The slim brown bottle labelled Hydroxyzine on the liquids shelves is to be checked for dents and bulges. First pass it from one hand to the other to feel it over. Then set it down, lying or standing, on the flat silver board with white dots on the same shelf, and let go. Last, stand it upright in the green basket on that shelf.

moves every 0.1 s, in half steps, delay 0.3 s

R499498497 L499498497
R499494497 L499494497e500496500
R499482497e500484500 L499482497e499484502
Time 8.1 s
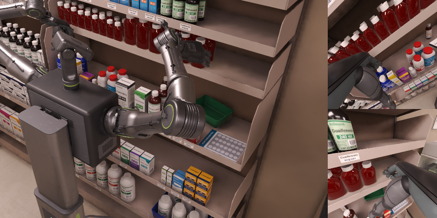C536 R528653559495580560597490523114t518487647i525624648m505625649r485625645l467623622e517640439 L372685650500600500445500416114t518513647i525376648m505376649r485375645l467377622e274653626

R497464496e500466500 L499464497e501468503
R497446496e494448499 L499446497e500442487
R497434496e485436499 L499432497e499422466
R497434496e487436500 L497432496e498422468
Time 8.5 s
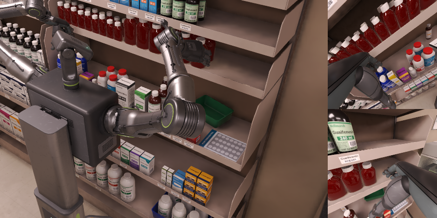C536 R528652559494580560597490523114t518487647i525624648m505625649r485625645l467623622e516639439 L372683650500600500445500417114t518513647i525376648m505376649r485375645l467377622e274652625

R498438495e491440500 L498436495e499432479
R499444497e500446500 L500444496e499444497
R500444500e502446501 L501446498e499446502
R500448500e506450501 L500448500e501452512
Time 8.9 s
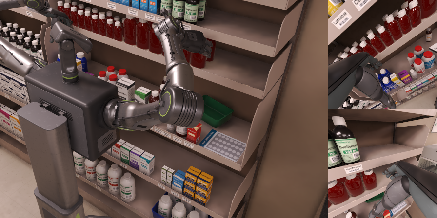C536 R528642559495580560597490523114t518487647i525624648m505625649r485625645l467623622e514629438 L372673650500600500445500416114t518513647i525376648m505376649r485375645l467377622e274641621

R500456500e520456501 L500458500e501472537
R499474497e520474501 L499474497e501488538
hold
hold
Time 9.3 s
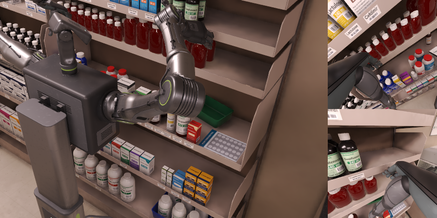C536 R528632559494580560597490523114t518487647i525624648m505625649r485625645l467623622e514620438 L372664650500600500445500416114t518513647i525376648m505376649r485375645l467377622e274632621

hold
hold
hold
Lr500501500
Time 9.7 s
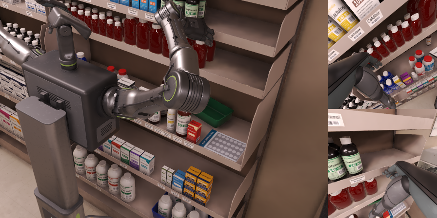C536 R529631559494580560597490523114t518487647i525624648m505625649r485625645l467623622e517617439 L373662651500600500445500417114t518513647i525376648m505376649r485375645l467377622e274630626

Li501500500m501500500r500521501l500506503
Li502500500m502500500r501557487l503537507
Li503500500m502500500r503573452l508570486
Lm502500500r503551440l508567452
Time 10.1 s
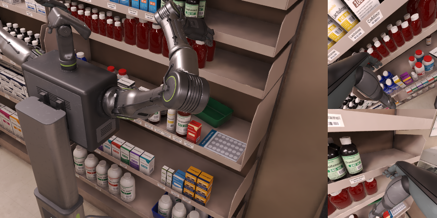C536 R528630559495580560597490523114t518487647i525624648m505625649r485625645l467623622e517617439 L372662650500600500445500417114t518513647i525376648m505376649r485376645l467377622e274630626

Lr502520455l504535446
Ll501507465
Ll501499490
Lr500499494l501500495
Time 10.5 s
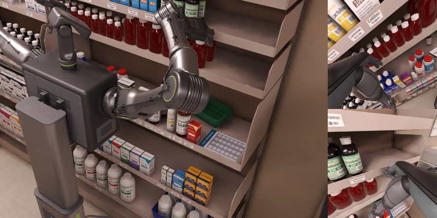C536 R528630559494580560597490523114t518487647i525624648m505625649r485625645l467623622e517617439 L372662650500600500445500416114t518513647i528376648m507376649r488452593l475454594e274630626

Rr500499500 Lr500500497l501500498
Ri501500500m501500500r500479501l500494503 Lr500500497l500500498
Ri502500500m502500500r501444487l503463507 Lr500500498l500500499
Ri503500500m502500500r503427452l508430486
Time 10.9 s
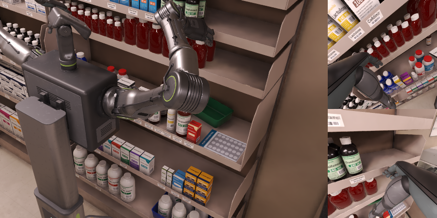C536 R528630559495580560597490523114t518487647i525624648m505625649r485625645l467623622e517617439 L372662650500600500445500416114t518513647i528376648m508376649r488453581l475454573e274630626

Rm502500500r503449440l508433452
Rr502481451l504465446 Lr500499499
Rl501494463
hold
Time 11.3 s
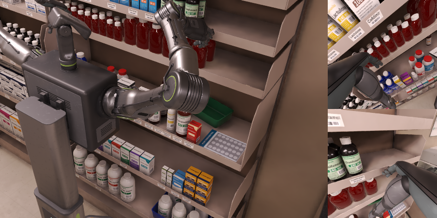C536 R528630559495580560597490523114t518487647i528624649m507625649r487555615l472565621e517617439 L372662650500600500445500417114t518513647i528376648m508376649r488453579l475454571e274630626

R497500496t500501501i500496501m500499500r500500497 Lt500499501i500504501m500501500
R488512494497494505500t500504501i500493501m500495500l501500498 L499510493493502501500t500495501i500507501m500505500
R474530489495488511500t500508501i500490500m500492500 L501524489483504503500t500492501i500510500m500508500
R460550486490480520500t500511501i500490500m500490500 L505544485473508504500t500489501i500510500m500510500e514546570
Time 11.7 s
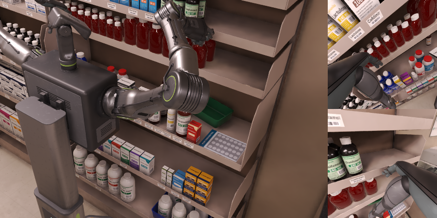C536 R528630559495580560597490522114t518487647i528624649m508625649r488548580l474546572e517617439 L372662650500600500445500417114t518513647i528376649m508376649r488452578l475454571e274630626

R452566489485474524500t500510501i500490500m500489500 L507558481465510507500t500490501i500510500m500511500e523562591
R448574492481470528500t500507500i500490500m500489500 L510566476460512509500t500493500i500510500m500511500e527572597
R448576496479470528500i500489500m500489500 L510568476457512509500i500511500m500511500e537584604
R450576501477468527500t500501498i500489500m500489500 L508570475454512510500t500499498i500511500m500511500e543596605
